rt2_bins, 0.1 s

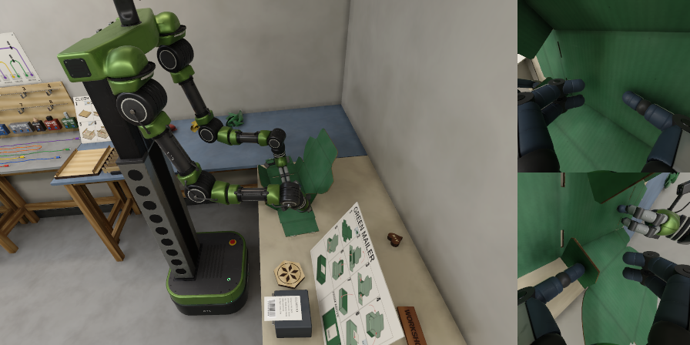R 584 -127 77, 10 88 -46, -48 45 75, 48, tips 0 -34 130, 12 32 131, -12 32 131. L 521 -6 24, 16 -59 -79, -6 79 -60, 48, tips 0 33 129, 12 -32 131, -12 -32 131. Base. Camera 499 -1074 992, -7 77 -63, 100 2 -10

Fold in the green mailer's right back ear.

0 129 137 127 123 133 126 160 128 128 128 128 128 128 128 128 128 128 128 128 128 128 128 127 128 128 128 128 128 128 128 128 128 128 128 128
